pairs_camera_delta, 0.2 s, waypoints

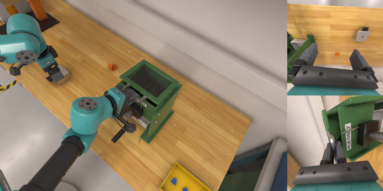R -42 1 622, 63 -28 73, -34 75 57, 12. L -368 -103 690, -3 49 87, -68 -65 34, 94. Camera 879, 6 -51 -86

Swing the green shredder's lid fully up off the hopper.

R: position x=+11 y=-31 z=-31 rotation rx=+4.7 ry=+3.4 rz=-1.7 grip=-12 | L: position x=+20 y=-14 z=+49 rotation rx=+2.7 ry=+2.4 rz=-1.2
